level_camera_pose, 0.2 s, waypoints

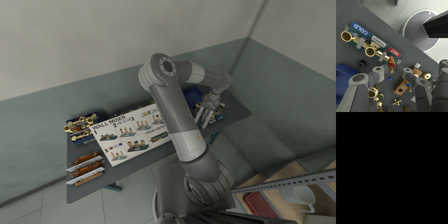R 263 696 497, -3 100 -5, -54 -6 -84, 14, tips 0 -20 176, 30 121 160, 0 18 178, -30 121 160. Camera 819, 0 80 59, 100 0 0
R566674374497600495446494416014t500500500i500500500m500500500r500500500

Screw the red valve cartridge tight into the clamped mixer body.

R566674374499600494486494401014t500500501i500503496r500503497
